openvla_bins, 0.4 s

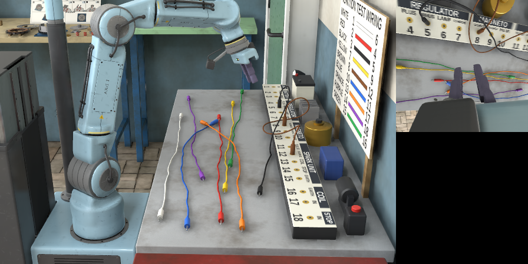R 153 -157 1548, 40 88 25, 27 14 -95, 21. Base. Camera 597, -1 -93 -38

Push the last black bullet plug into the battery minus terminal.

126 154 66 97 84 153 73 128 128 128
